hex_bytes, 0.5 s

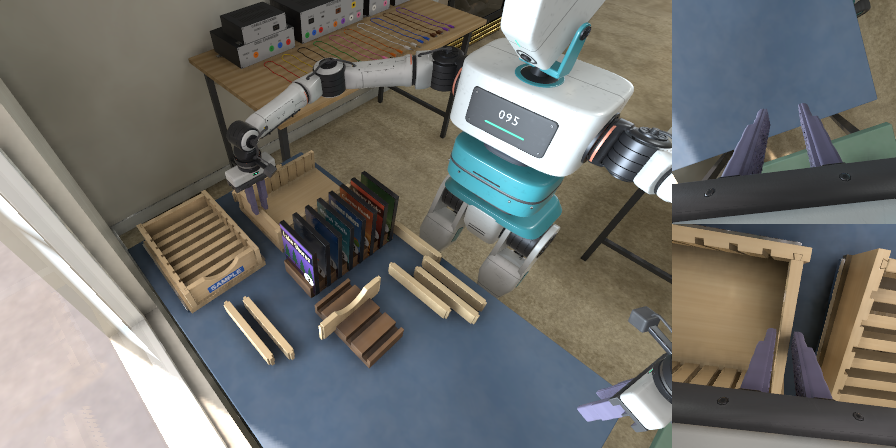R -234 833 767, -1 100 0, -75 0 -66, 21. L 430 685 179, -6 99 11, 87 0 50, 38. Base. Camera 1693, -1 77 64, 100 1 0

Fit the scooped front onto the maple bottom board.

9887FD2EA804805611B4E800800800800800800B3A800800800
